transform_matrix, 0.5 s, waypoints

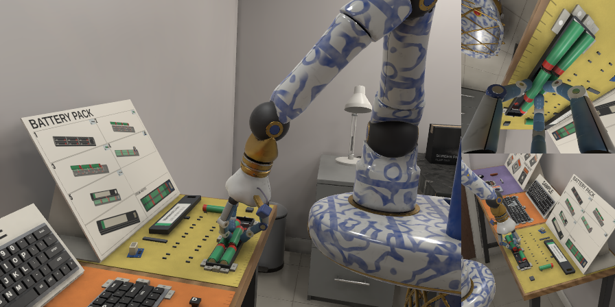R 382 187 32, 25 -16 -96, 97 -3 26, 20, tips 0 -20 147, 14 10 145, -14 10 145. Camera 256 968 378, 17 -96 -22, -98 -18 3
matrix: 0.068 0.966 0.250 0.382 0.987 -0.029 -0.158 0.187 -0.145 0.257 -0.955 0.032; gripper: 0.020; thumb: 0.000 -0.020 0.147; index: 0.014 0.010 0.145; middle: -0.014 0.010 0.145

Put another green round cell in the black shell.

matrix: 0.068 0.966 0.250 0.382 0.987 -0.029 -0.157 0.189 -0.144 0.257 -0.956 0.032; gripper: 0.036; thumb: 0.000 -0.025 0.146; index: 0.023 0.013 0.147; middle: -0.022 0.013 0.146
